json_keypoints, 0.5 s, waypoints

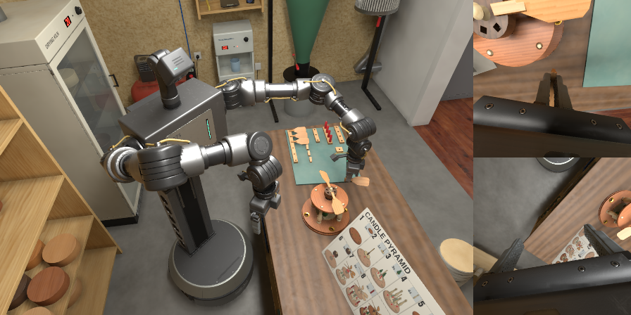R 520 -44 421, 0 0 -100, -26 97 0, 110. L 570 470 184, -1 0 -100, -47 88 0, 9. Base. Camera 867 -446 1219, -53 47 -71, 72 69 -8
{"right": {"points": [520.2, -44.0, 541.2, 536.8, -106.9, 421.2, 503.5, 18.8, 421.1]}, "left": {"points": [570.8, 469.8, 303.7, 563.3, 482.5, 183.8, 577.0, 457.1, 183.7]}, "base": [0.0, 0.0, 0.000]}

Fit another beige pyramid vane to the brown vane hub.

{"right": {"points": [520.2, -44.4, 541.3, 536.8, -107.2, 421.3, 503.4, 18.5, 421.4]}, "left": {"points": [580.9, 374.0, 352.2, 577.5, 383.5, 232.2, 584.2, 364.7, 232.2]}, "base": [0.0, 0.1, 0.000]}
